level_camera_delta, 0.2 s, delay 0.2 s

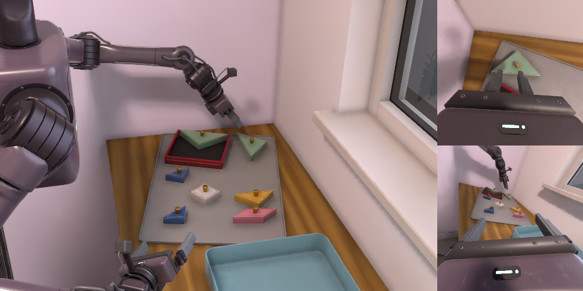R -101 806 991, 30 7 95, 87 -43 -24, 110. L 69 859 1672, 58 80 15, 25 0 -97, 33. Base. Camera 959, 1 49 87, 100 -1 0

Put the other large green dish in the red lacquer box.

R500500500500500500500 L525507494500533499500 B500500500
